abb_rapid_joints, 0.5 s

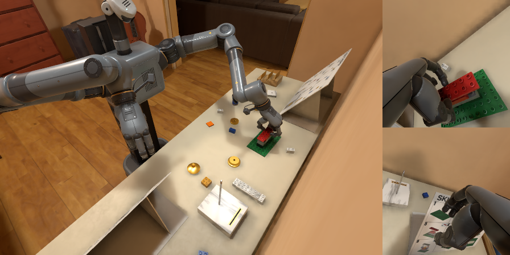R joints 116 90 -88 111 -94 86 -113, 514 -225 1066, 1 0 -100, 91 -40 1, 44, tips 17 17 123, 26 77 124, 6 77 125, -13 40 66. L joints 88 72 -101 101 63 -55 72, 664 291 829, -9 7 -99, -97 -23 7, 14, tips 17 -25 108, 26 -66 109, 6 -45 64, -14 -43 57. Torso joints 518. Base. Camera 903 -375 1512, -54 46 -70, 69 72 -6
T_ROB_R: MoveAbsJ [115.8,90.5,-87.6,111.1,-94.0,85.7,-112.9], vmax, fine, tool0;
T_ROB_R: g_MoveTo 44.0;
T_ROB_R: Set_thumb [17.1,16.7,123.4];
T_ROB_R: Set_index [26.3,77.1,124.2];
T_ROB_R: Set_middle [5.6,77.2,124.6];
T_ROB_R: Set_ring [-13.1,40.1,66.4];
T_ROB_L: MoveAbsJ [88.0,72.1,-101.2,100.8,62.6,-55.3,72.5], vmax, fine, tool0;
T_ROB_L: g_MoveTo 14.4;
T_ROB_L: Set_thumb [16.9,-24.9,108.1];
T_ROB_L: Set_index [25.7,-66.2,109.2];
T_ROB_L: Set_middle [5.6,-45.3,63.5];
T_ROB_L: Set_ring [-13.5,-42.7,56.8];
Set_torso [518.1];
Set_base [0.0,0.0,0.0];

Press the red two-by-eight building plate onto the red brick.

T_ROB_R: MoveAbsJ [115.7,90.0,-87.7,110.6,-94.0,85.7,-112.9], vmax, fine, tool0;
T_ROB_R: Set_thumb [17.0,16.3,123.4];
T_ROB_R: Set_index [26.6,77.0,124.2];
T_ROB_R: Set_middle [5.6,77.5,124.3];
T_ROB_R: Set_ring [-13.4,40.8,65.6];
T_ROB_L: MoveAbsJ [86.7,71.3,-101.5,99.9,61.5,-54.4,73.1], vmax, fine, tool0;
T_ROB_L: g_MoveTo 0.0;
T_ROB_L: Set_thumb [21.1,-48.0,97.3];
T_ROB_L: Set_index [23.7,-44.3,95.9];
T_ROB_L: Set_middle [5.6,-45.2,64.0];
T_ROB_L: Set_ring [-13.4,-42.6,57.3];
